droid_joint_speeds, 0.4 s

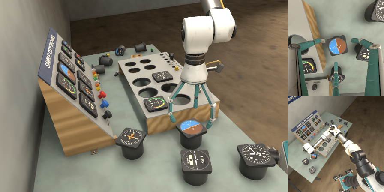R joints 31 82 -54 101 78 -69 20, 422 -575 911, 0 0 -100, 100 -3 0, 116, tips 0 -64 199, 56 32 199, -56 32 199. Torso joints 509. Base. Camera 1049 -498 1392, -79 -31 -53, -32 94 -8

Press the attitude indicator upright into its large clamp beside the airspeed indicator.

[0.04, -0.09, -0.16, -0.13, -0.05, 0.12, -0.02, 0.42, 0.000, 0.021, 0.000, -0.019, -0.012, 0.000, 0.018, -0.010, 0.000, 0.001, 0.000, 0.000, 0.000]
